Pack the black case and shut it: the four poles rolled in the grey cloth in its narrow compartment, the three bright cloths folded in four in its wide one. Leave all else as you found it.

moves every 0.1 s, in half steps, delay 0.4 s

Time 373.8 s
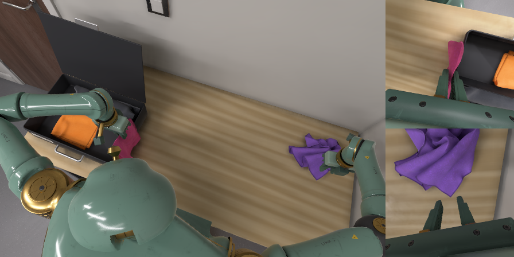C566 R629743317500600499598500479030e604660255 L435721342513599495408514536008e358662332

L470520510499500496500
L470520510499500496500
L470520510499500496500
L472520510499500496500
L472520511499500496500
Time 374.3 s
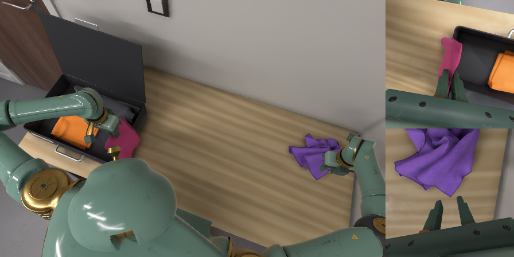C566 R629743317500600499598500479030e604660255 L426727345517598494408518535008e351663322

L470520512499500496500
L470520510499500496500
L472522510499500496500
L472522510499500496500
L472522510499500496500
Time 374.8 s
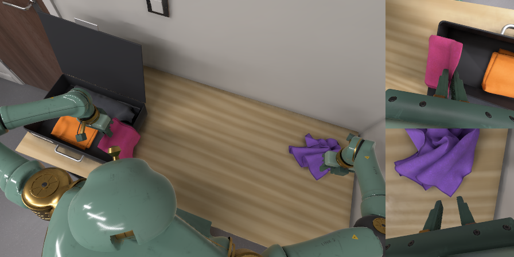C566 R629743317500600499598500479030e604660255 L418733348520598492409522535008e347663316

L472522510499500496500
L474522511499498496500
L474522511499498496500
L472522510499500496500
L472522510499500496500
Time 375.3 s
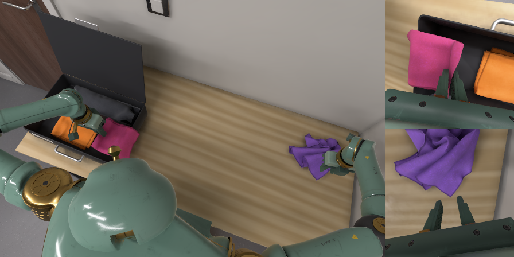C566 R629743317500600499598500479030e604660255 L411739351524597491410526535008e345663313

L473524509499500496500
L473524509499500496500
L476524510499500496500
L476524510499500496500
L473524509498500494500
